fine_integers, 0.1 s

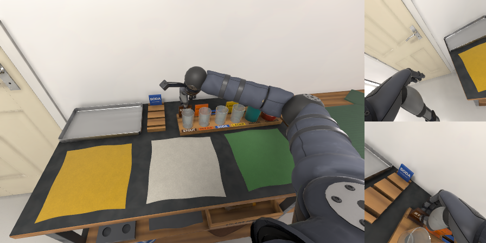R 620 -325 77, 1 0 -100, 94 -33 1, 3, tips 14 38 124, 23 56 125, 6 56 125, -10 43 56, -22 42 51. L 465 396 226, 0 0 -100, -100 0 0, 96, tips 15 12 123, 21 -106 124, 4 -106 125, -13 -107 122, -28 -104 102. Base. Head -29 43. Camera 123 -40 523, 64 -35 -68, -48 -88 0
62002,-32470,7741,25530,18145,111,289,1445,3819,12403,2290,5599,12518,570,5617,12511,-982,4314,5571,-2172,4181,5096,46484,39579,22588,22210,-22211,-2,9600,1501,1198,12309,2111,-10565,12424,396,-10619,12530,-1256,-10691,12154,-2816,-10436,10223,0,0,0,-5009,7519

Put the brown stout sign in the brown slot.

61937,-32470,7332,25525,18152,116,0,1605,5420,11804,2137,4696,12158,537,4818,12126,-994,4342,5552,-2103,4099,5171,46483,39575,22592,22212,-22212,0,9600,1501,1197,12309,2111,-10565,12424,396,-10619,12530,-1256,-10691,12154,-2816,-10436,10223,0,0,0,-4996,7519
